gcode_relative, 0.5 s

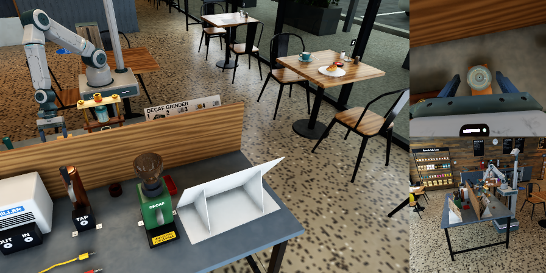R 532 -267 163, 46 -5 -88, -10 -100 0, 84. Base. Camera 1790 9 949, -75 31 -58, 38 92 -1

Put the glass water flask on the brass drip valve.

G91 G1 X0.5 Y-0.2 Z-31.6 A-0.2 B-0.3 C-0.1 S84.1
